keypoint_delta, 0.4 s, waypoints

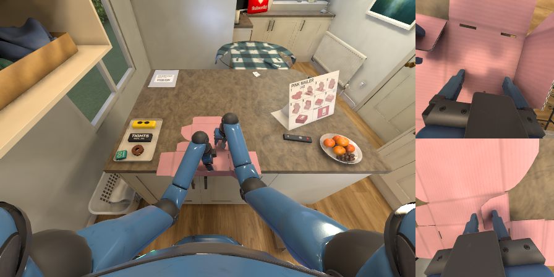R 69 705 533, -15 97 17, 99 15 4, 33. L 21 735 411, 24 97 1, 1 0 -100, 88. Base. Head 0 52. Camera 1663, 0 78 62, 100 0 0

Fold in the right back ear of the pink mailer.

R525485544535513459524500457 L500514499500500496500500504 B500500500
